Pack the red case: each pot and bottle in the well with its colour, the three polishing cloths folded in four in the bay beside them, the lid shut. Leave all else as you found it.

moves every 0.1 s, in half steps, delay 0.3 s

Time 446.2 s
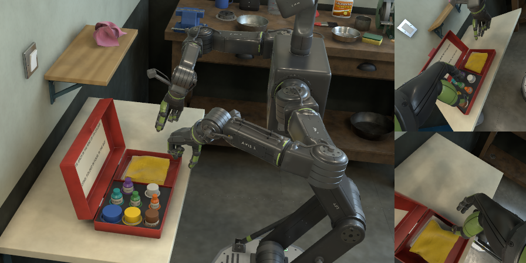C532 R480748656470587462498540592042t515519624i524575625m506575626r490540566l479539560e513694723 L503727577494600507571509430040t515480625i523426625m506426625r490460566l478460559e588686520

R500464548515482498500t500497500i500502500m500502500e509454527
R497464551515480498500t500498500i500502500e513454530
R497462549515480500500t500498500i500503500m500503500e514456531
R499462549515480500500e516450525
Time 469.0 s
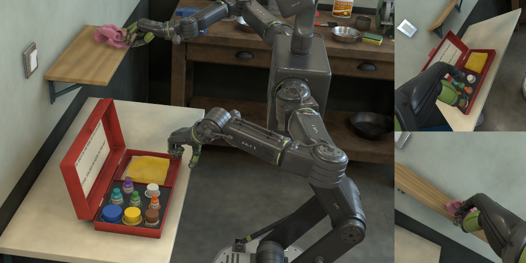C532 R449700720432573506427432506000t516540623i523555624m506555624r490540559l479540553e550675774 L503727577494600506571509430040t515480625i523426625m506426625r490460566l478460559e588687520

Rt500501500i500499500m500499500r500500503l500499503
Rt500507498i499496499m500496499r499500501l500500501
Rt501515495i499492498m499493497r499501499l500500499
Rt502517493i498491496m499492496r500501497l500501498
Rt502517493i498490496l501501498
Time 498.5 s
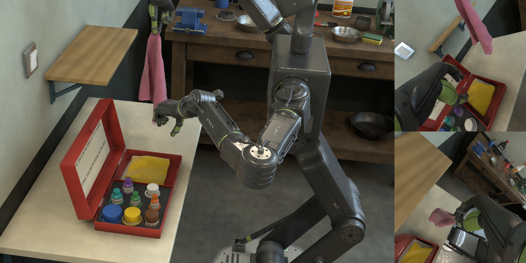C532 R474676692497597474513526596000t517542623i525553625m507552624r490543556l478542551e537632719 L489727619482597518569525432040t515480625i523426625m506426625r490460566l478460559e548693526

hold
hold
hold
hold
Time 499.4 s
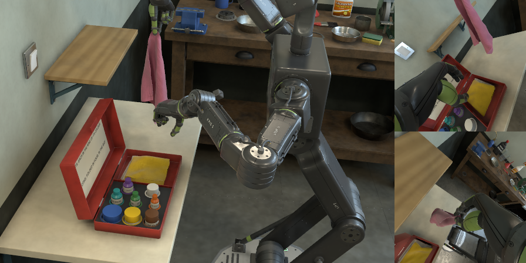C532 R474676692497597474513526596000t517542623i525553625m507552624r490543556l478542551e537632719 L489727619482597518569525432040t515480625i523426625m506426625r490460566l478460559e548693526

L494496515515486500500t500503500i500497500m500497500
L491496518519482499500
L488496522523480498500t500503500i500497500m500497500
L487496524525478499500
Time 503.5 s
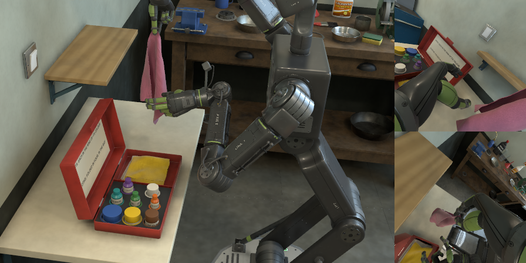C532 R474676692497597474513526596000t517542623i525553625m507552624r490543556l478542551e537632718 L478723660422532554558503581070t515495625i524411625m507410625r490460566l478460559e528749590

L491498518
L491498518
L491496518
L491496518
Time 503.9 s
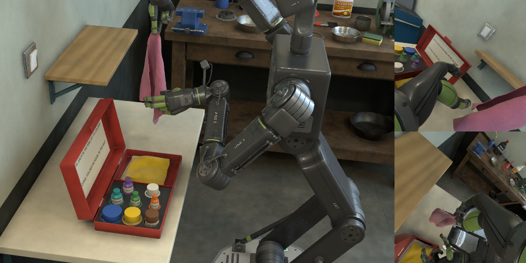C532 R474676692497597474513526596000t517542623i525553625m507552624r490543556l478542551e537632718 L476723662422531554558503581070t515495625i524411625m507410625r490460566l478460559e527749593

L491498518
L491498516
L491500516
L493500517
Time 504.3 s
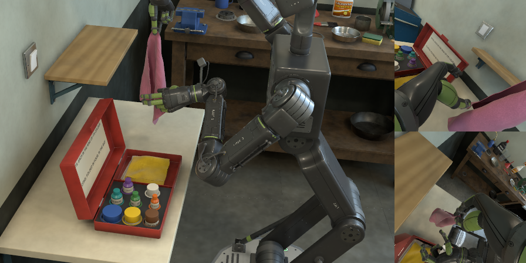C532 R474676692497597474513526596000t517542623i525553625m507552624r490543556l478542551e537632718 L473723667422532554558503581070t515495625i524411625m507410625r490460566l478460559e526748597

L494502515
L494502513e494494509
L494504513i500501500m500501500
L494504513t501496500i500503500m499503500r500500499l501500500
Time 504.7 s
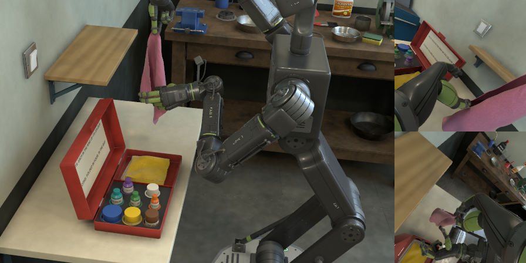C532 R474676692497597474513526596000t517542623i525553625m507552624r490543556l478542551e537632718 L471723670422531554558503581070t515495625i524411625m507410625r490460566l478460559e526748600

L493504511t500501500i500501500m499500500r499500500l501501501
L494504507t500500499i500499500m499500500r499500500
L495506505i500499500m501500500r500500501
L497508505t500499500m501501500
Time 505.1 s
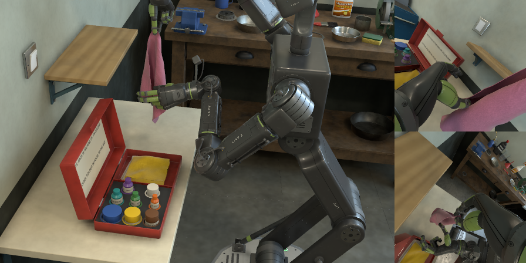C532 R474676692497597474513526596000t517542623i525553625m507552624r490543556l478542551e537632718 L469725673422532554558503581068t515495625i524412625m507412625r490460566l478460559e525747602

L497508505t500498500i500501500
L497508505i500502500m500501500
L497510503i500501500r500500499
L498510499t500494500i500503500m500503500l500500499
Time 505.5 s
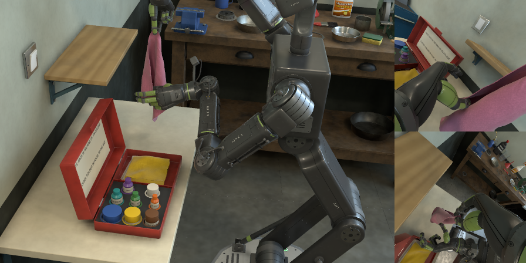C532 R474676692497597474513526596000t517542623i525553625m507552624r490543556l478542551e537632718 L468726675422531554558503581068t515494624i524412625m507412625r490460567l479461560e525747603

L497510497t500498500
L499508498t500494500i500503500m500503500
L499508496t500501500i500501500m500501500
L499508496
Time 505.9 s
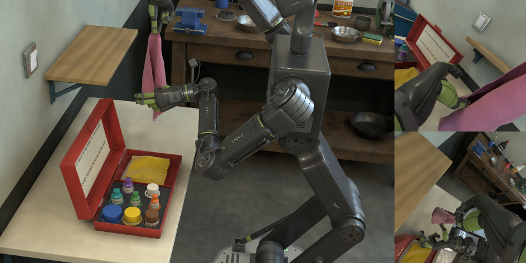C532 R474676692497597474513526596000t517542623i525553625m507552624r490543556l478542551e537632718 L467729676422531554558503581063t515491624i524414625m507413625r490460566l479461560e526748603

L499506498
L501504498
hold
hold
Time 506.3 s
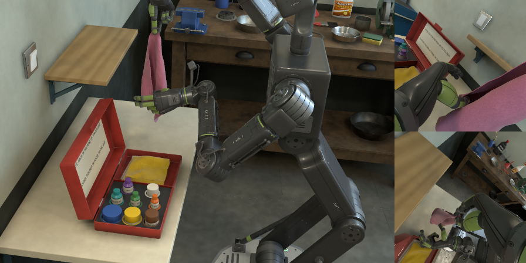C532 R474676692497597474513526596000t517542623i525553625m507552624r490543556l478542551e537632718 L466731675422532554558503581059t515489624i524416625m507416625r490460566l479461559e527749602

hold
hold
hold
hold
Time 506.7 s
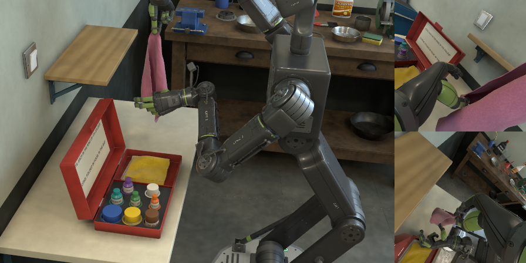C532 R474676692497597474513526596000t517542623i525553625m507552624r490543556l478542551e537632718 L466732675422532554558503581060t515490624i524416625m507416625r490460566l479461559e527749602

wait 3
Lt500496500i500502500m500502500
Lt500491500i500504500m500504500r500499499l500499499
L504498499t500497500i500501500m500501500r500499500l500500501
Lt501491499i500505500m500505499r500500499l500500499e496496499
L506498502t500499500i500501500m500501500r500500501l500500501
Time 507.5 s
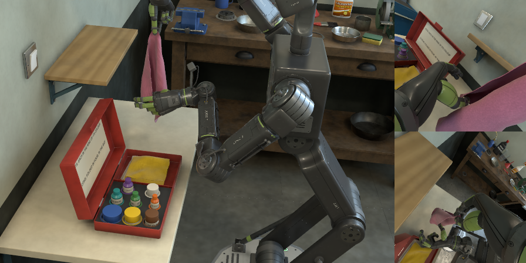C532 R474676692497597474513526596000t517542623i525553625m507552624r490543556l478542551e537632718 L466732675422531554558503581059t515490624i524416625m507416625r490460566l479461559e527749602

L506498502t500492499i500505499m500505499r500500499l501500499
L505498503t500501500i500501500m500500501r500500501l501500501
L506498502t500494500i500504500m500503500r500500499l501500500
L506498502t500501501i500504501m500504501r500500501l500500501
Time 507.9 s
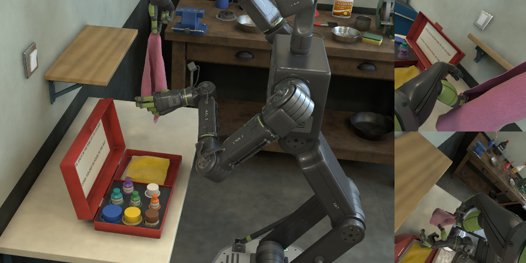C532 R474676692497597474513526596000t517542623i525553625m507552624r490543556l478542551e537632718 L466732676422531554558503581046t515482624i524421625m507420625r490460565l478461559e526749602

L506498502i500501500m500501500
L506498502t500495499i500503499m500504499r500500499l500500499
L506500502t500499500i500503500m500504500r500500501l501500500
L505498503t500498500i500504500m500505500l500500501
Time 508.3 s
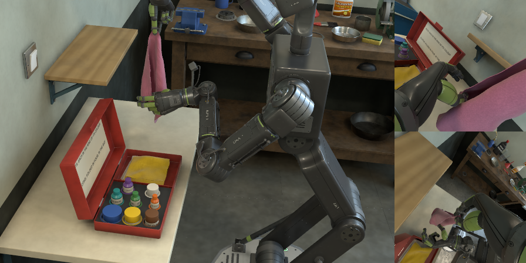C532 R474676692497597474513526596000t517542623i525553625m507552624r490543556l478542551e537632718 L467732676422531554558503581039t515479624i524425626m507424625r490460566l479461559e527749602

L505498503i500504501m500504501r500500501l500500501
L506498502t500495500i500501500m500502500r500500499l500500499
L506500502t500497500i500503500m500503500r500500499l500500499
L506498502t500496500i500505500m500505500
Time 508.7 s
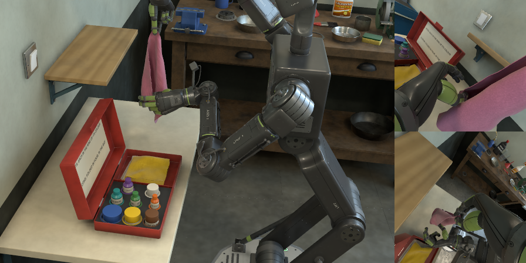C532 R474676692497597474513526596000t517542623i525553625m507552624r490543556l478542551e537632718 L468732677422531554558503581033t515477624i524429625m507429625r490460566l479461560e527749603

L506498502t500497499i500503499m500503499
L506498502t500491498i500505499m500505498r500500498l500499498
L506498502t500499500i500501500m500501500r500500501l500500501
L506498502t500496500i500503500m500503500r500500499l500500499
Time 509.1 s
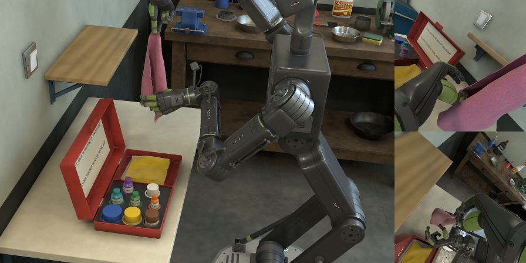C532 R474676692497597474513526596000t517542623i525553625m507552624r490543556l478542551e537632718 L468732677422531554558503581024t515473624i524433625m507433625r490460566l479461559e527749603

L506500502t500500501i500503500m500503501r500500501l501500501
L506500502t500496499m500502499
L506498502t500500501i500501501m500501501
L504498501t500495499i500502500m500503499
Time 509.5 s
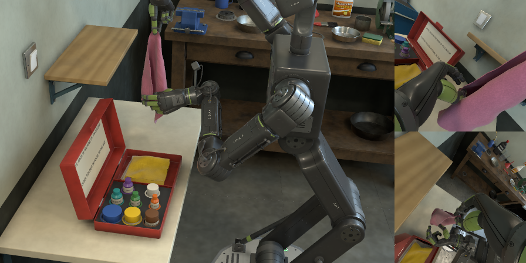C532 R474676692497597474513526596000t517542623i525553625m507552624r490543556l478542551e537632718 L469732678422531554558503581016t515468624i524437625m507437625r490460565l478461559e528750604

Lt500503501i500499500m500499501
Lt500502501i501500500m500500501
L502498499i500499501m500499501
hold
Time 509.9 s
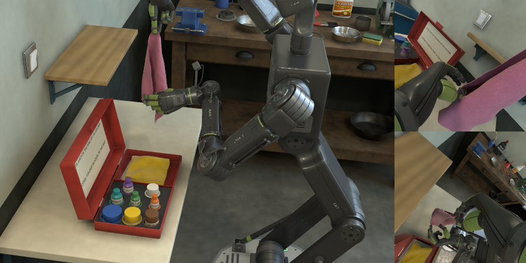C532 R474676692497597474513526596000t517542623i525553625m507552624r490543556l478542551e537632718 L470732679422531554558503581011t515465623i524439625m507440625r490460566l479461559e528750605

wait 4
Lt500496499i500504499m500502499
Lt500491497i500506498m500504498r500500498l500500499
Lt500497499i500503499m500501499r499500500l500500501
Lt501493498i499503499m499503499r500500499l500500499
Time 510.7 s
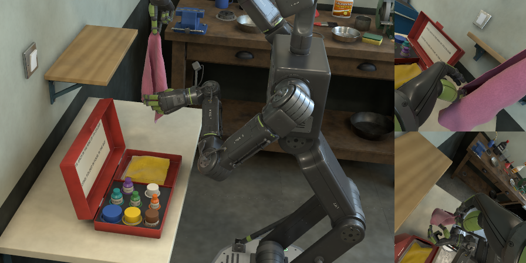C532 R474676692497597474513526596000t517542623i525553625m507552624r490543556l478542551e537632718 L470732679422531554558503581014t515468625i524438626m507439626r490460566l479461559e528750605

Lt501487496i499506498m499506498r500500497l500500497
Lt502483494i499508497m499508497l501500497
Lr500500497l501500497
Li498508498m500505498r500500497l501499498
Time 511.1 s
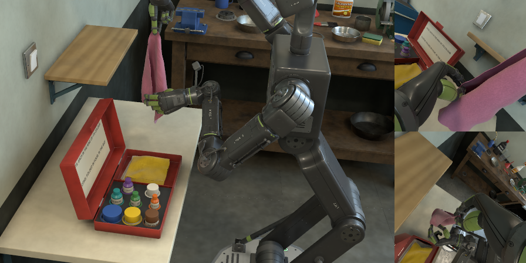C532 R474676692497597474513526596000t517542623i525553625m507552624r490543556l478542551e537632718 L470732679422531554558503581005t516461623i523443625m506441624r490460565l479461559e528750605

Lt501488495m500505498l500500498
Li498508497m500506498r500500497l500500498
Lt501487495i499509497l500500498
Lt501486494r500499498l500499498
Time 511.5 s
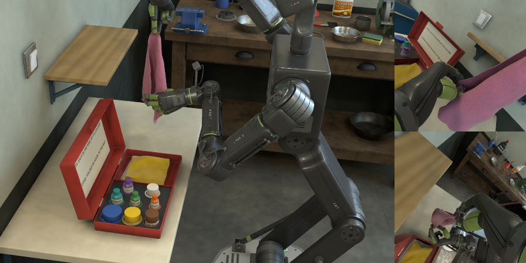C532 R474676692497597474513526596000t517542623i525553625m507552624r490543556l478542551e537632718 L470732679422531554558503581000t516456622i523445625m506445623r490460561l479460555e528750605

Lm500506497
Li498509496m500507497r500499499l500499499
Lr499499499l500499499
Le492492498
Lr500499499e475478491
Lt501486494r500499499e462464488
